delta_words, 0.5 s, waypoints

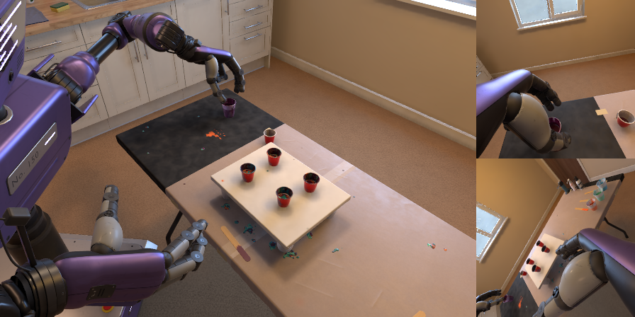R -180 559 461, 7 26 96, 89 41 -18, 168, tips 26 -19 216, 37 182 218, 7 183 219, -22 184 213, -49 181 180. L -42 742 1261, 34 90 -26, -62 1 -78, 79, tips 26 -29 218, 42 -134 220, 11 -135 219, -17 -70 116, -37 -68 104. Camera 1617, -1 66 75, 100 1 0

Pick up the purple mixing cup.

R away 1 tipaway 0 L left 53 up 9 away 56 tipaway 1 ccw 4 tipleft 2 open 1t500501500r500500499l501500500
